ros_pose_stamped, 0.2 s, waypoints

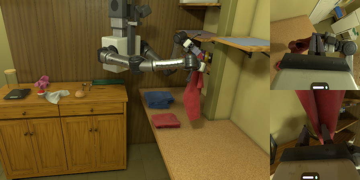R 717 -10 523, 4 91 -42, -100 4 0, 38. L 668 26 614, 88 -11 -47, 9 -92 38, 2. Base. Camera 1181 -1232 891, -59 71 -39, 76 65 2
right_pose: {position: {x: 0.7172, y: -0.0097, z: 0.5229}, orientation: {x: -0.584, y: 0.607, z: 0.373, w: 0.390}}
right_gripper: {position: 0.0383}
left_pose: {position: {x: 0.6680, y: 0.0263, z: 0.6139}, orientation: {x: 0.845, y: 0.136, z: 0.496, w: 0.145}}
left_gripper: {position: 0.0023}
base: {forward: 0.0000, left: 0.0000, turn_left: 0.000}

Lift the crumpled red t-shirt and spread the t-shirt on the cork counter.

right_pose: {position: {x: 0.7154, y: 0.0041, z: 0.5161}, orientation: {x: -0.583, y: 0.607, z: 0.373, w: 0.390}}
right_gripper: {position: 0.0273}
left_pose: {position: {x: 0.6679, y: 0.0263, z: 0.6140}, orientation: {x: 0.848, y: 0.137, z: 0.491, w: 0.146}}
left_gripper: {position: 0.0015}
base: {forward: -0.0003, left: -0.0002, turn_left: 0.000}
